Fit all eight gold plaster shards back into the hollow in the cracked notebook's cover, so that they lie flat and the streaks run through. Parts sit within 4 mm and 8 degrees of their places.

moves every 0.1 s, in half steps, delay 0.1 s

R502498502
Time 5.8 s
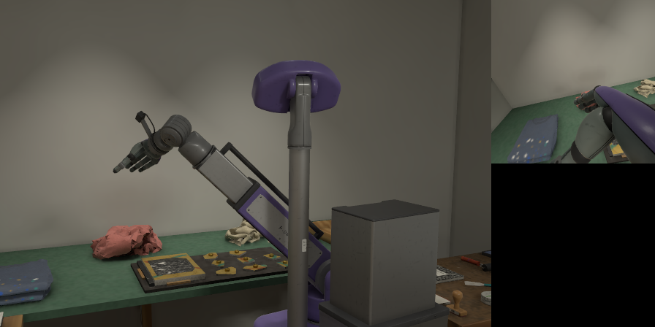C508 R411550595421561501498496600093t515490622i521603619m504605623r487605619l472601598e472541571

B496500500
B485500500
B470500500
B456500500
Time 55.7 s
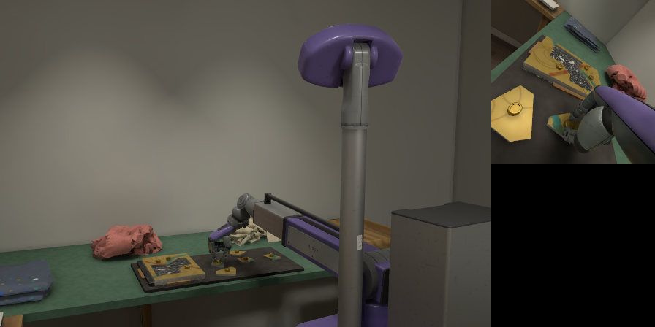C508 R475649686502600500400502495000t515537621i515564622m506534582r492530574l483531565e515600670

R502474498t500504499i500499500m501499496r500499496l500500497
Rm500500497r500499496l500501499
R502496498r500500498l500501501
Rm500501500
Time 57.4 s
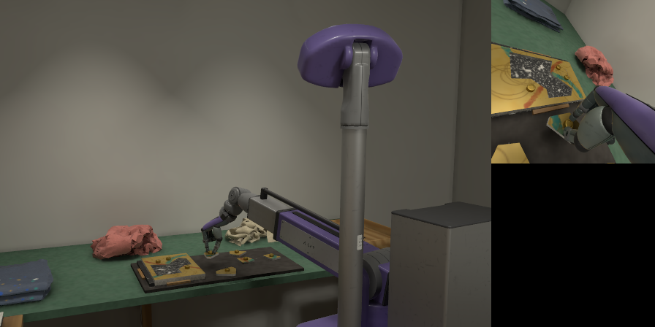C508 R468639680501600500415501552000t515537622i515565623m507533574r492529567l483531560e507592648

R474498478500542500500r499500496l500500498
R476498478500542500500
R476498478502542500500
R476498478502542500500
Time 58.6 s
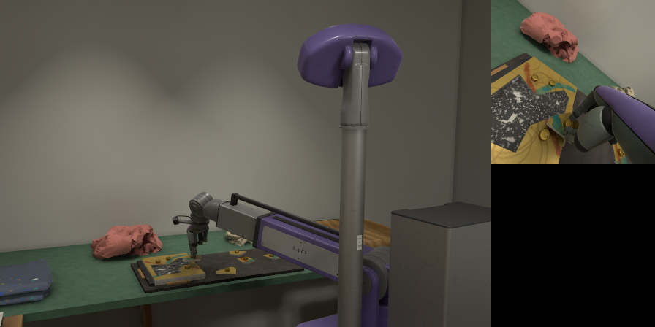C508 R453639669500600500479500598000t515537622i515565622m507533571r492529564l483531557e482592627

R476498478500544500500
R476498478500544500500
R474498478500542500500
R476498478500542500500
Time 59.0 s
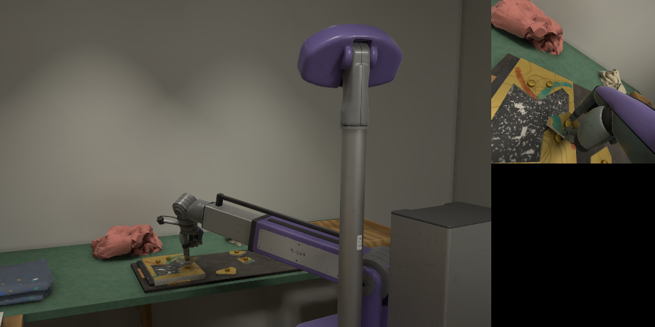C508 R447639664500600500511500599000t515537622i515565622m507533571r492529564l483531557e468592622

R474498480500542498500
R476498480500542498500
R474498478500540500500
R476498478500542500500
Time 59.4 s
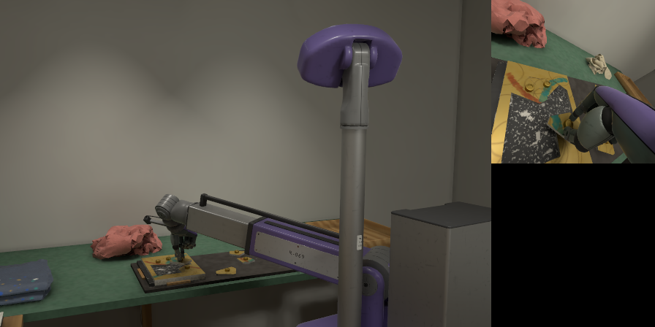C508 R442639660501600501539499592000t515537622i515565622m507533571r492529564l483531557e455592620

R476498478500542500500
R479498483500542498500
R483500486500542500500
R488506489500542500500
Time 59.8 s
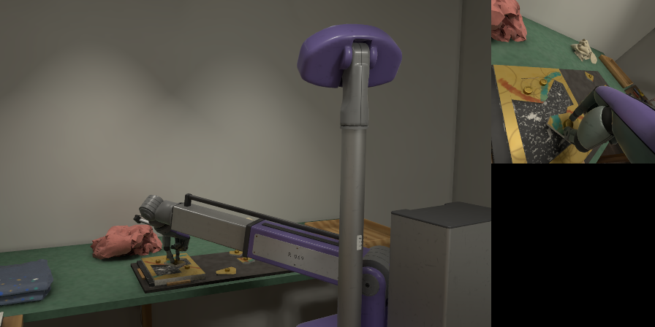C508 R437639656501600501563498578000t515537622i515565622m507533571r492529564l483531557e444592621

R493512492500536500500
R497520495500528500500
R500518498500518500500t502508497i501493499
R502512498t501505498i500496499m500500501l501500502
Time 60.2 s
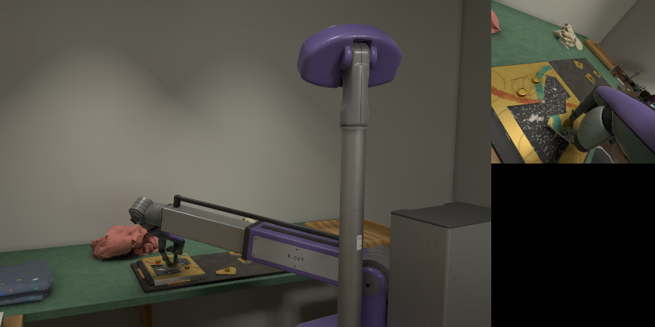C508 R436642655501600501579498562000t515537622i515565622m507533571r492529564l483531557e438595623

Rt501504499i500496500m500500504r500500502l501500504
Rt500503499m500500505r500500503l501500505
R502496500m500500505r500501504l501500505
R502496500498498500500
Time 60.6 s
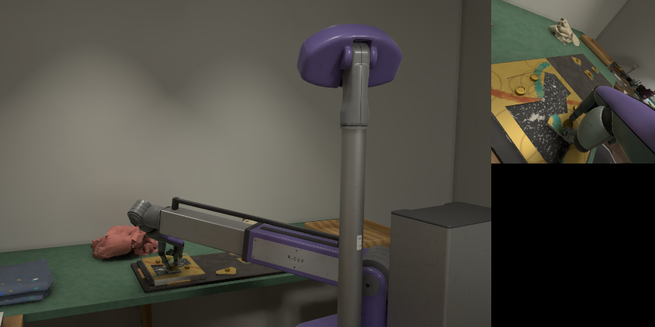C508 R436643655501600501580498560000t515537622i515565623m507533574r492529567l483531559e438596623

R500498498498496498500
R500500498497494495500m500501502l501500502
R500502498
R502504498
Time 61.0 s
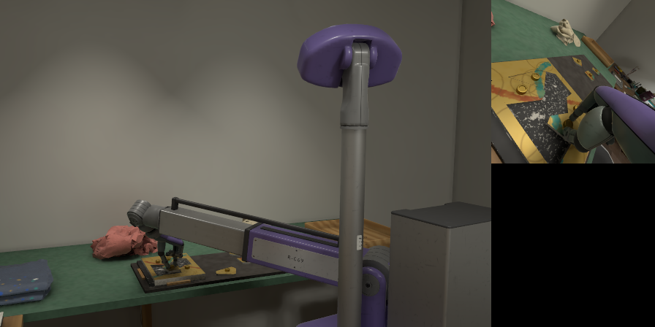C508 R436643655503600500578498562000t515537622i515565623m507533577r492530570l483531562e437596623

R502506498
R502508498
R504506499
R509502498
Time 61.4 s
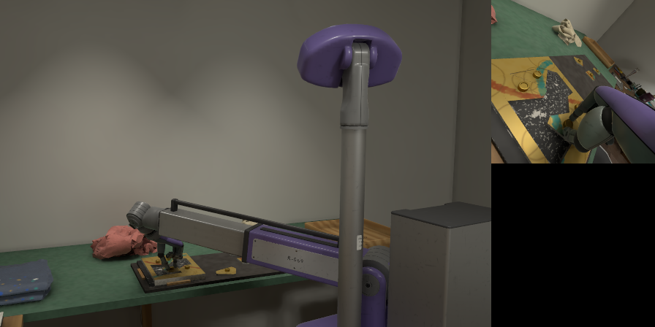C508 R436645654503600500578497563000t515537622i515565623m507534578r492530570l483531562e437598623

R509500498
hold
R504498499
hold
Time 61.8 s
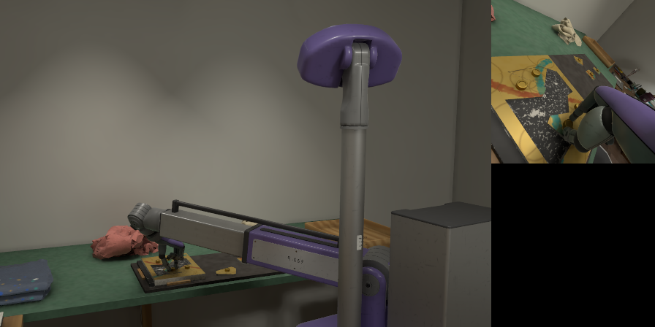C508 R436645654503600500578498563000t515537622i515565623m507534578r492530570l483531562e438598623

hold
R502500500t500502499i500498500r499500500l500500501
Rt500501500i500501500r500500501l501500500
Rt500499500r500500499l501500500
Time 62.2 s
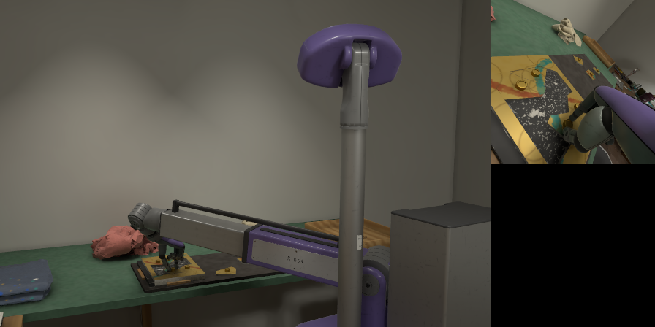C508 R437646654503600500578497563000t515536622i515565623m507534578r492530570l483530562e438598623

R502498498i500501500r500500499l501500500
Rt500498500i500501500r500500499
Rt500498500i500501500
Rt500494500i500505500l500500501
Rt500489500m500501504r500501503l500500502
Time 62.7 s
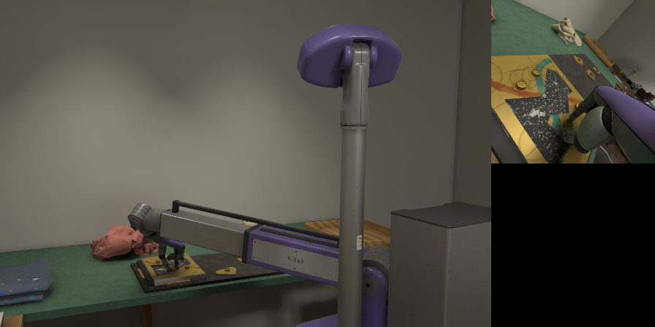C508 R437646654503600500578498563000t515535622i515567623m507534578r492530570l483530562e438598623

Rt500489500i500503500m499501505r499500505
Rt500494500m499501506l500500502
Rt500499500i500498500m499501504r499501504l500501502
R502490500t500502500m500501503r500501503l499502506
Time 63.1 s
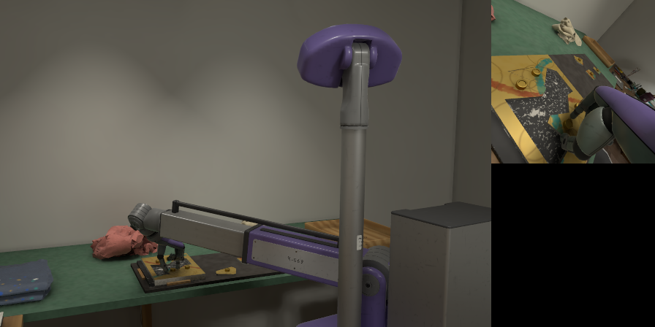C508 R437646654503600500578497563013t515525622i515571623m506535583r491530575l483530564e438598623

R504480501500498500500i500498500m500501503l499502506
R510472508t500503500m500501502
R518470518l500501502
R533474536500498502500t500507498i500495499m500500498r500500498l501500500
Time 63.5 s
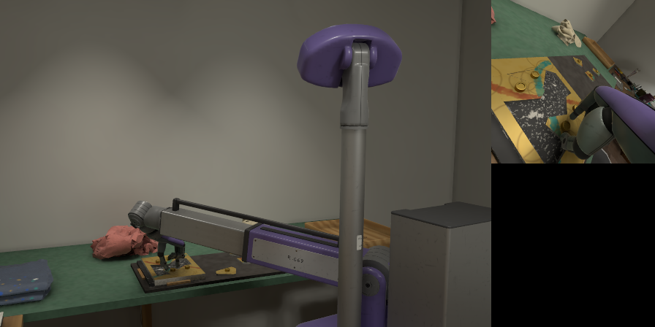C508 R437643655504600500577497563011t515527622i515569623m506536586r491531578l482532570e439596623

R548486552t500501500i500498500m500501500r500501500l501500501
R562494569500498502500t500503499i500498500m500500499r500500499
R571498579500498502500t501505498i501495499m500499498r500499497l501500498
R577498587t500498500i500501500m500500501r500499500l500500501
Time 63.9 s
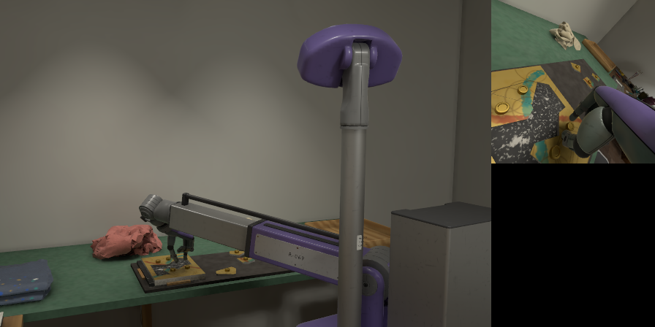C508 R447640666502600499577499564006t515531621i515566623m506536586r491532578l482532570e450593634

R581498590502498502500i500501500
R580498592502496502500
R580498590
R580498590
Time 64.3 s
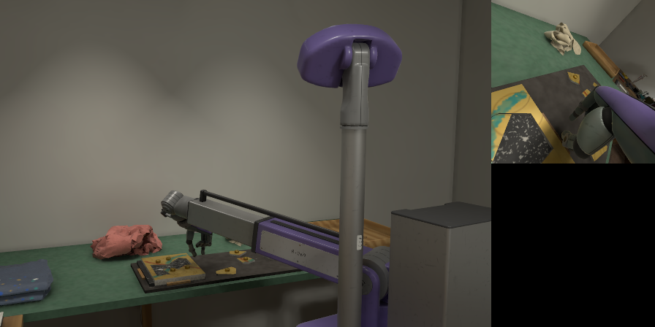C508 R459640681501600499576500565007t515529621i516566623m506536587r492531578l482532570e460593645

R579498589502498500500
R580498592
R580498590500498502500
R576498584500498502500
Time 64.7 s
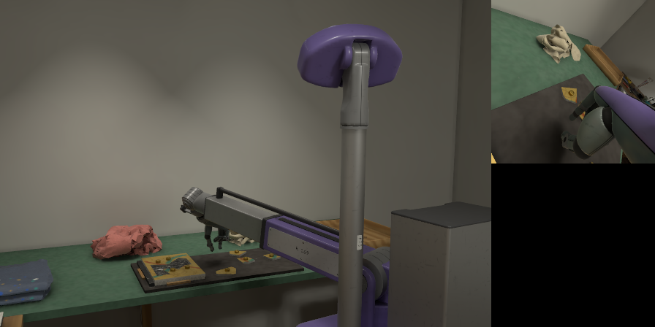C508 R474640698501600499575500567008t515529621i516566623m506536587r492531578l482532570e474593660

R569496577
R556502562502498500500
R543512546502496502500
R528522529
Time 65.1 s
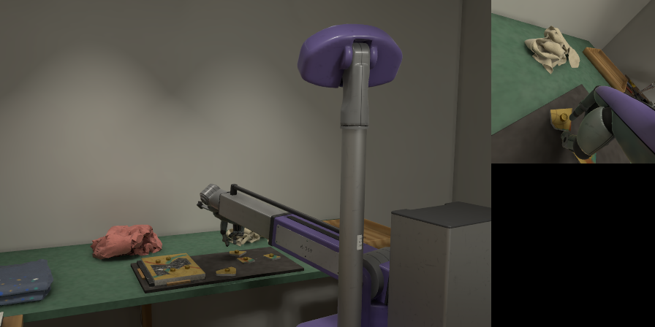C508 R487640713500600498574501567008t515529621i516566623m506536587r492531578l482532570e485593673

R517524516
R510520508
hold
hold
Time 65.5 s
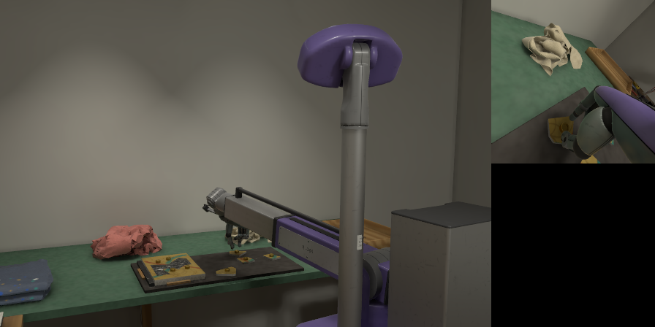C508 R491645718499600498573502569008t515529621i516566623m506536587r492531578l482532570e489597677

hold
R501506496
R501514496
R503518497
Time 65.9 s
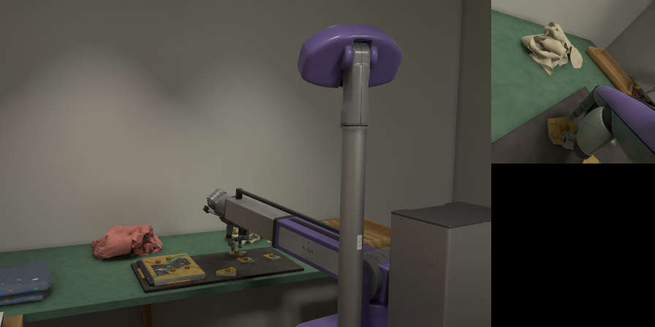C508 R491646718499600499573502568008t515529621i516566623m506536587r492531578l482532570e489598677

R502514498t500501500i500502500
R502508498t500504501i500499500
R502504498
Rt500504500i500499500
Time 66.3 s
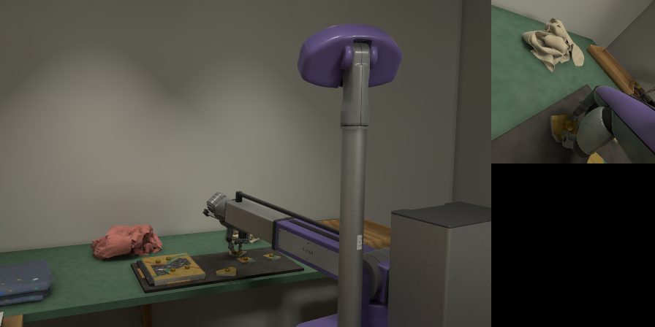C508 R491649718499600499573502568006t515530622i516566623m506536587r492531578l482532570e489600676

Rt500505500i500498500
Rt499505500i500498500
R502500500t500505500
Rt500505499i500502500
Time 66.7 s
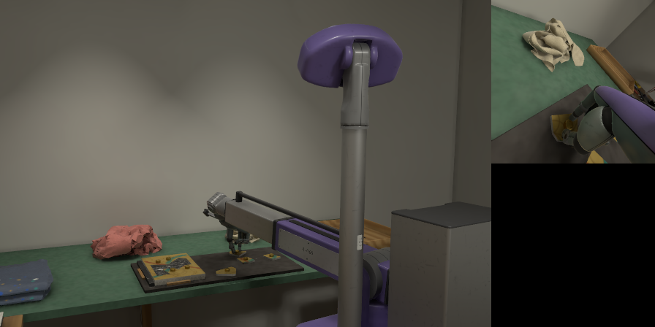C508 R491649717499600499573502569002t515533623i515565623m506536587r492531578l482532570e489600676

Rt500506499
hold
Rt500502499i500497500
Rt501506498i501491499m500499498r500500497l501500498
Rt501509496i501488498m500498496r500499496l502499496
Rt501510496i501490498m500498496r500499496
Rm500498496r500499496l502499496
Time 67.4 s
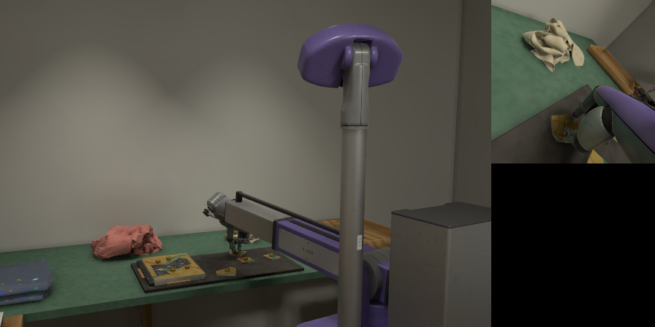C508 R491649718499600499573502569000t515536622i516563622m506535584r492531576l482531568e489600676

R502496498m500498496r500499496l502499496
R502488498m500498496r500499496
R502476500t501511496m500499496r500499496l501499496
R502468500m500499496r500499496
R502474498m501499496r500499496l500500497
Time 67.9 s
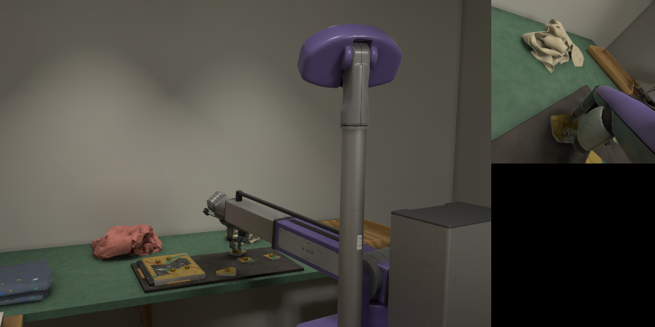C508 R491647718499600499573502568000t515536622i516563622m506533579r492529572l484530563e489599676

Rm501499496r500499496
Rm500499496r500499496
Rm500500496r500500496l500501499
hold
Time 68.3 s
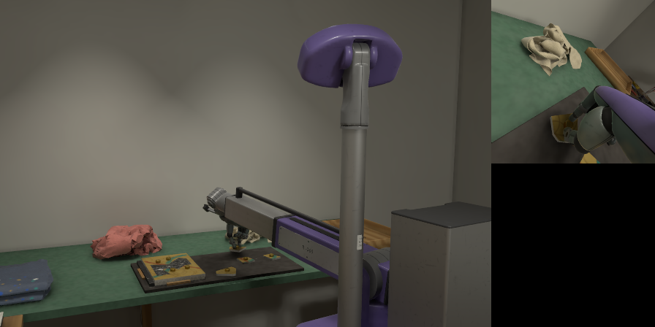C508 R491644718499600499573502569000t515536622i516563622m507532573r492528567l483530559e489596676

R500492498500494500500
R497480495500486500500m500501498r500500497l500501499
R490470490500474500500
R482466482502464500500
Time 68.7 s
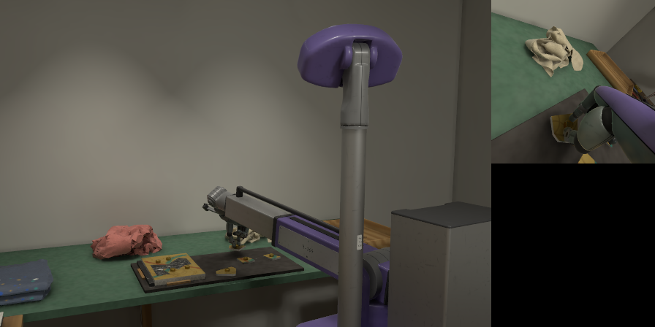C508 R491642717499600498569502573000t515536622i516563622m507532571r492528565l483531557e490595675

R471474475502458500500
R462484467500458502500
R455494461500458502500
R448496456500458502500
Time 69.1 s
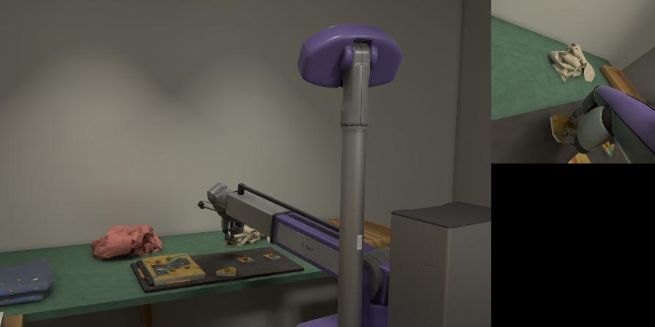C508 R484639712499600498547502588000t515536622i516563622m507533570r492528564l483531557e490592668

R444498455502456500500
R441498452502456500500
R443498453500456502500
R443498453500456502500
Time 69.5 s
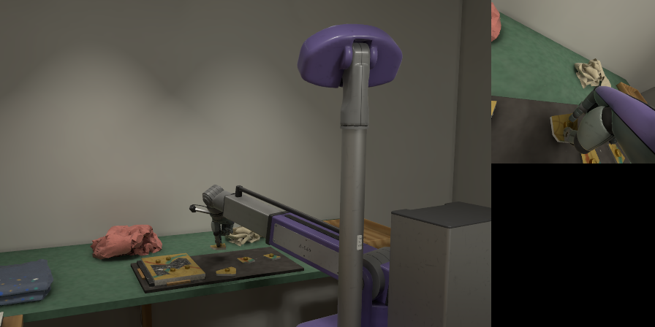C508 R472639702500600499516501599000t515536622i516563622m507533570r492528564l483531557e488592656

R443498453500456502500
R443498453500458502500
R443498453500458502500
R443498453500458502500
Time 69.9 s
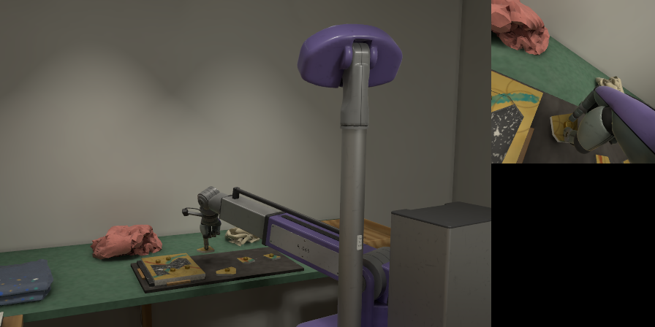C508 R460639694500600499488501599000t515536622i516563622m507533570r492528564l483531557e485592649

R441498452500456502500
R441496452500456502500
R443496453500456502500
R443496453500456502500
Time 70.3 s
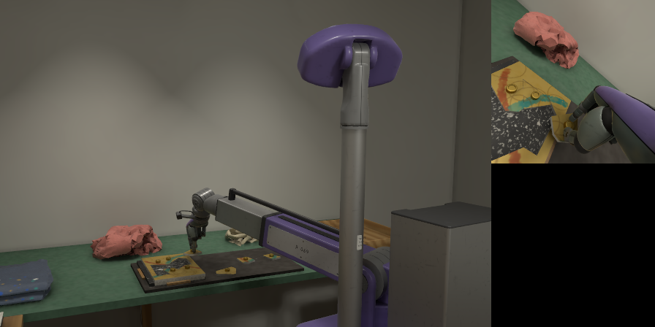C508 R448638684500600499460501592000t515536622i516563622m507533570r492528564l483531557e481592644

R445498453500458502500
R444498455500458502500
R443498453500456502500
R443498453500456502500
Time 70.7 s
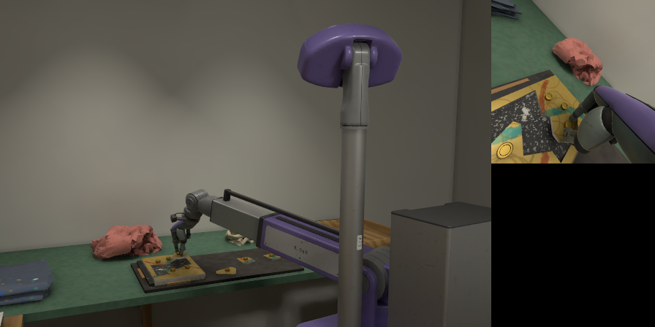C508 R438639677500600499438501579000t515536622i516563622m507533570r492528564l483531557e478592641

R446498455498458502500
R451498461498458502500
R460500467498456502500
R471506475500456502500
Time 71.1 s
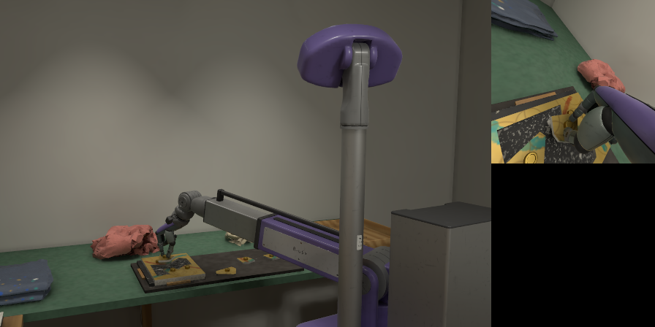C508 R427639668501600499416501555000t515536622i516563622m507533570r492528564l483531557e472592640

R481514484500462502500
R492520492500472500500
R497518495498482500500
hold
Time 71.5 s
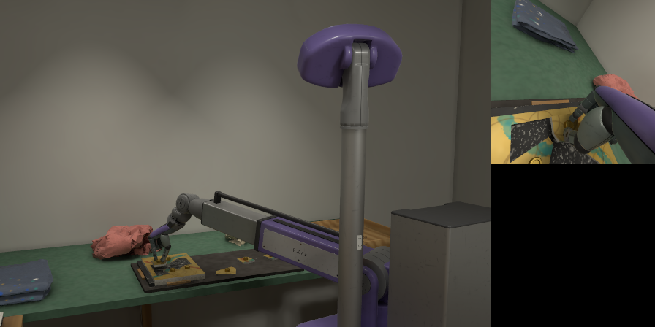C508 R424642665501600499407501536000t515536622i516563622m507533570r492528564l483531557e470595643

Rt502510497r500501498
R502498500500500502500
hold
hold
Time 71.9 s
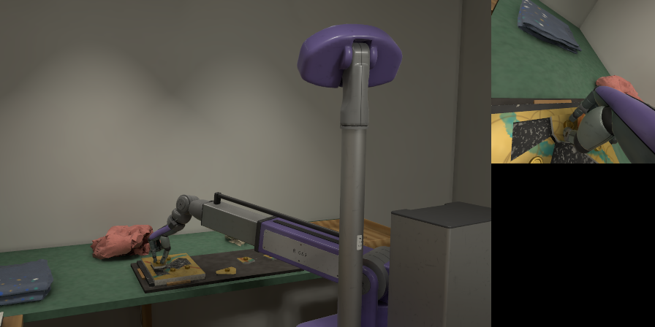C508 R424643665500600499406501535000t515536622i516563622m507533570r492529563l483531556e470595644

hold
R502498498500500498500
R502500498
R502504498500500498500
R502506498
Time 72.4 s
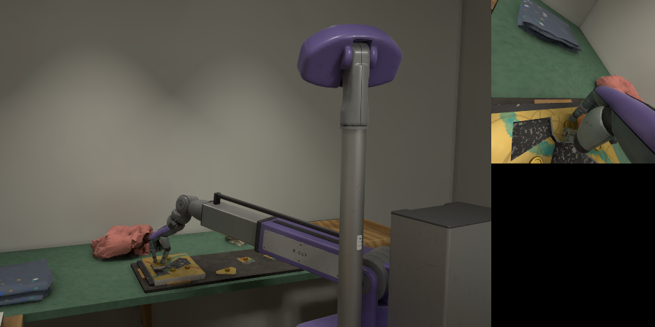C508 R424643665501600499407502535000t515536622i516563622m507533570r493529563l483531556e470596644

R502506498
R502506498
R502504500
R502502500
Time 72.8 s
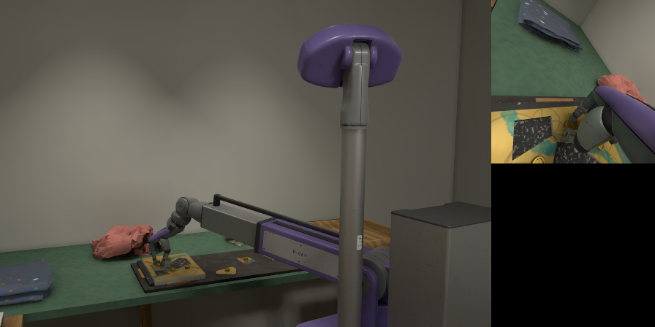C508 R424645665501600499407502535000t515536622i516563622m507533570r493529563l483531556e470597643

R500500502
hold
hold
hold
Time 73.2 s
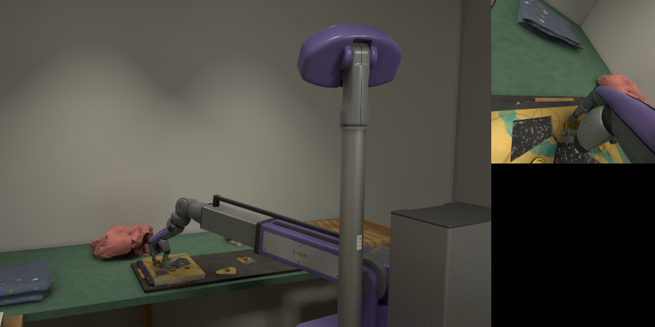C508 R423646666501600499407502535000t515536622i516563622m507533570r493529563l483531556e469598644

Rt501508497i501493499
R502498498t500503499i500498500r499500500
Rt500499500i500501500r500500501
Rr501500500
Rt500499500i500501500r500500499
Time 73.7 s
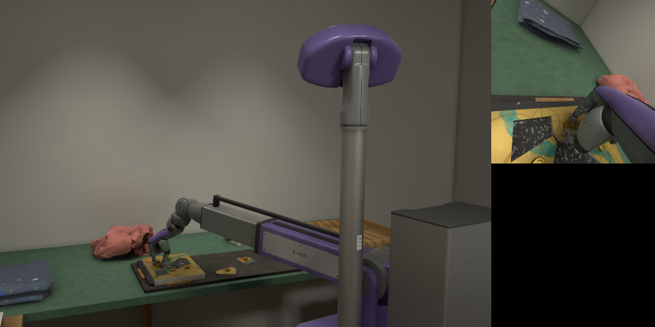C508 R423646665501600499407502535000t515535622i515564623m507533570r492529564l483531557e470598644

Rt500499500i500501500r500500499
Rt500497500i499503500
Rt500492500i499506501m500500504r499500503l500500503
Rt500493500i499505500m500501506l500500504
Ri500502500m499502511r499501509l500500509
Ri500499500m499501506r499501506l500501510
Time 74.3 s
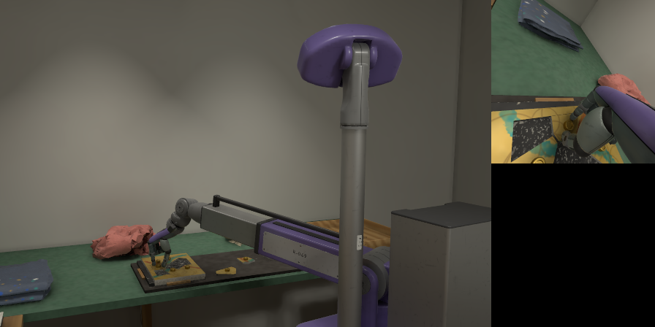C508 R423646665501600499407502535008t515528622i515569623m507533574r492529566l482531559e470598644

R504490501m500500507
R504480501500498500500m500501506r500501503
R512470503500496500500t500502500i500497500m500502506r500501505l500501504
R525470508502494500500t501505499i501495500r500501503
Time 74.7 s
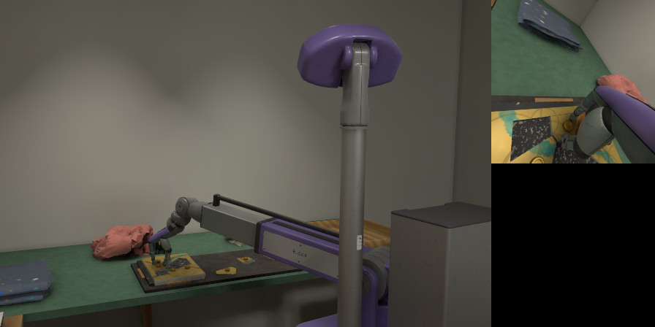C508 R424644666502600499406502535010t515527622i515569623m507534584r492530575l482532567e470595644

R546476516502492500500t500502500i500498500r500501502
R568486527500492500500
R586494536498492500500
R602498541500492500500
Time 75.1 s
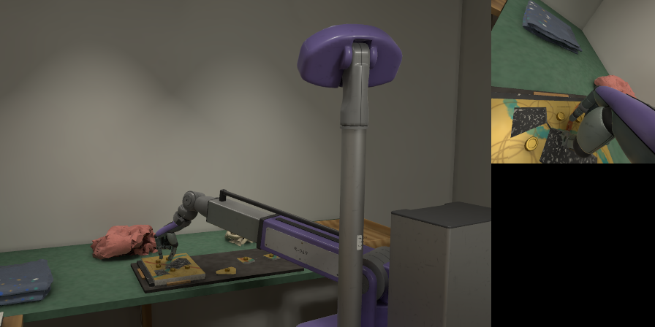C508 R431640668501600500405501531006t515529622i515566623m506536586r492531578l482532570e476593647

R610498541500492500500
R611496543500494500500
R609498543500494498500
R609498543500494498500
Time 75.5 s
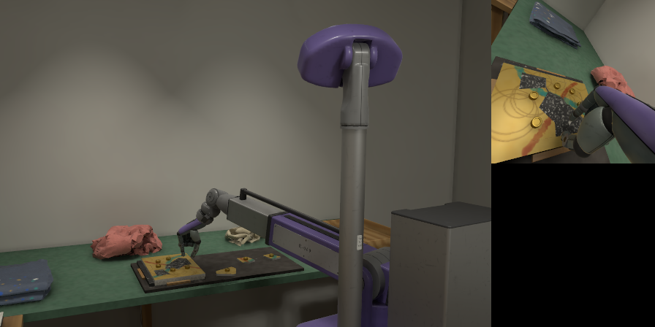C508 R451640676501600500403501526007t515529622i515566623m506536586r492531578l482532570e494593654

R609498543500492498500
R611498543500492500500
R611498545500492500500
R613498544498494500500
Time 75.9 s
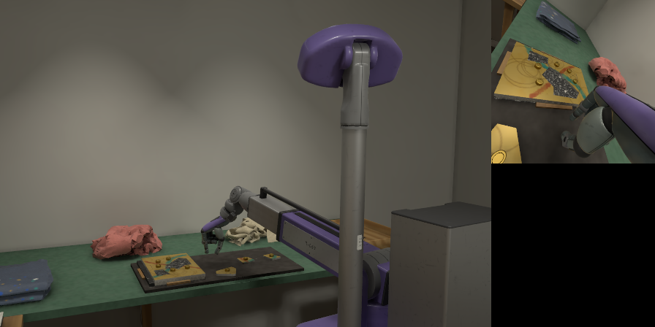C508 R474640686501600500402501521007t515529622i515566623m506536586r492531578l482532570e517593663

R605498542498494498500
R594498537500492498500
R575504529500492498500
R559512521500492500500
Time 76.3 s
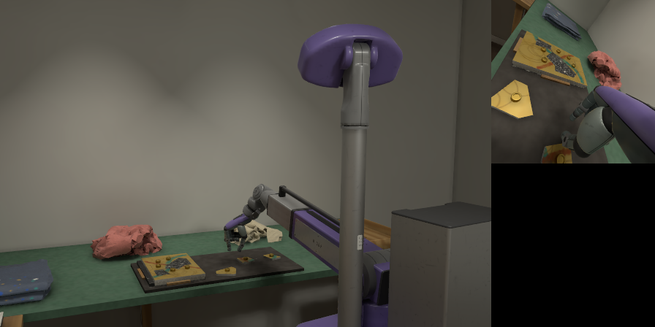C508 R493640693501600500401501516007t515529622i515566623m506536586r492531578l482532570e532593671

R540522515500494500500
R525524510500496498500
R513520505
R506510501
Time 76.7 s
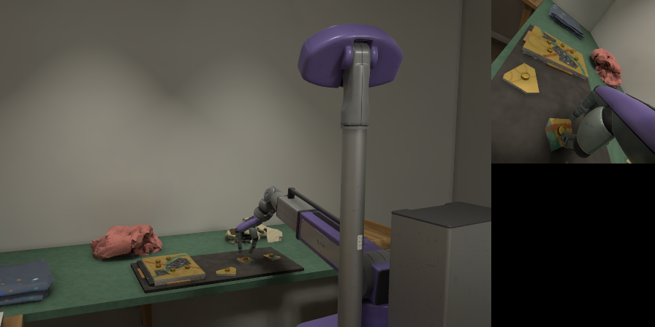C508 R500644696501600500401501512007t515529622i515566623m506536586r492531578l482532570e536596673

R502502498500500500500
hold
hold
R502508498
R500518498500498500500
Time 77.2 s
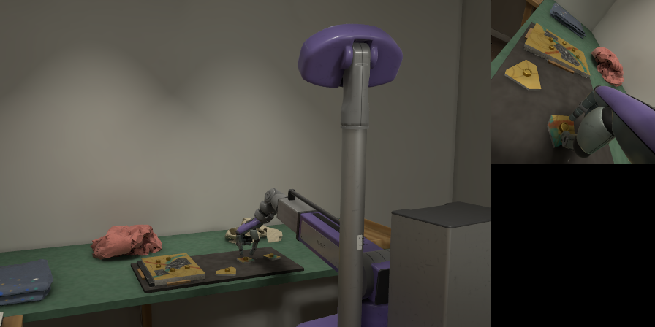C508 R501645696502600500401502512007t515529622i515566623m506536586r492531578l482532570e537598673

R500520500
R500514500t500502500i500498500
R502508500t500505500i501495499
R502504498
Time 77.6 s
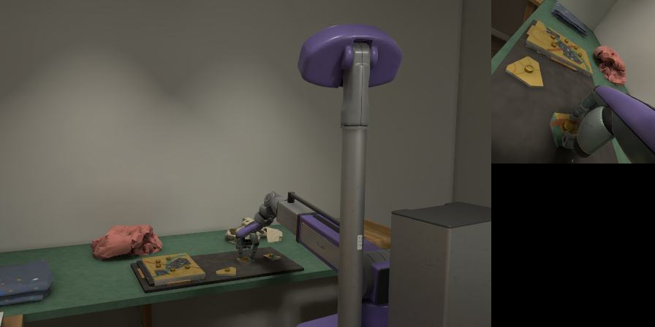C508 R501649696502600500401502511006t515530622i515565623m506536586r492531578l482532570e537601674

Rt500505500
Rt500505500i499505501
Rt500505500i499506501
Rt500505500
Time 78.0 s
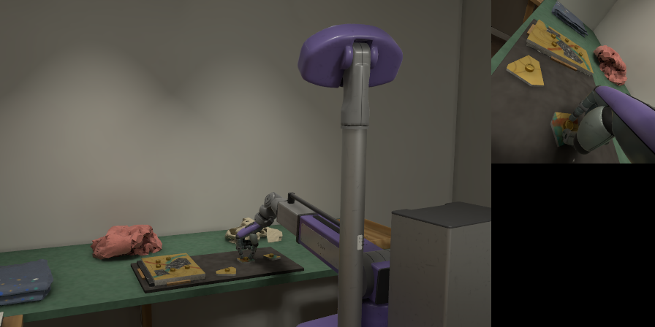C508 R501649696502600500401502511002t515534623i515567623m506536586r492531578l482532570e537601674

Rt500506499i500502500
Rt501505498i501494499
R500502500t501509496i501489498m500499496r500499496l501500497
Rt501509496i501489498m500498496l502499496
Rm500498496r500499496
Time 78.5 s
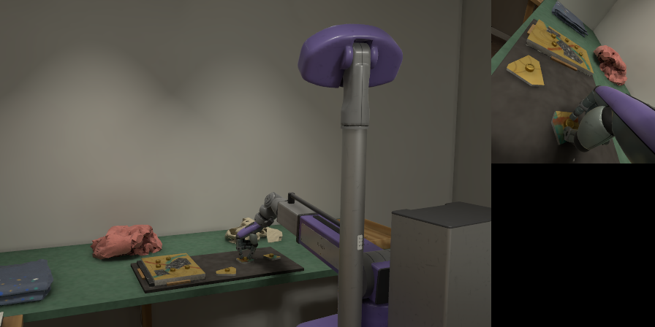C508 R501649696502600500401502511000t515538622i515566623m506536586r492531577l482532570e537601674

Rm500498496r500499496l502500496
Rm500498496r500499496l501499496
Rm500499496r500499496
R502494498m500499496r500499496l501499496
